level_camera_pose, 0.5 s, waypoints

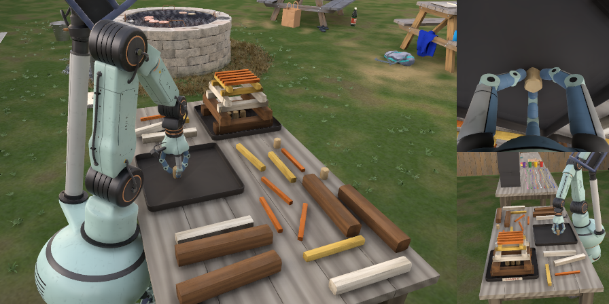R -171 732 1078, 0 100 0, -33 0 94, 28, tips 0 -21 146, 19 11 146, -19 11 146. Base. Camera 763, 1 52 86, 100 -2 0
R457683520500600500467500594028t500500500i500500500m500500500 B500500500

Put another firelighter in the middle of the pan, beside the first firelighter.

R457681520500600500467500594036t500496500i503502500m497502500
